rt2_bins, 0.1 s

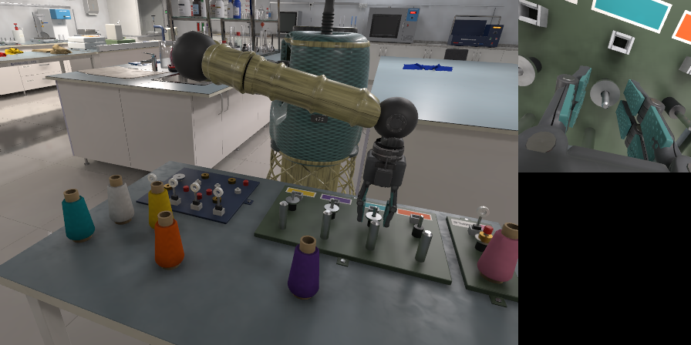R 682 127 50, 1 0 -100, 21 98 0, 46. Camera 1363 -63 455, -90 -12 -43, -14 99 3

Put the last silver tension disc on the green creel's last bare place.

0 128 128 131 128 128 128 151
